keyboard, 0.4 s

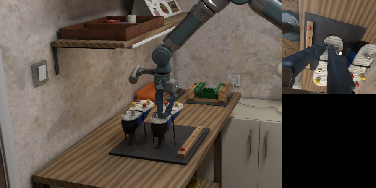R 57 569 1601, -5 100 2, -89 -5 45, 13. Camera 1557, -1 29 96, 100 5 0

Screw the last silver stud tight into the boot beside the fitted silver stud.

> d4 w3 e46 x4
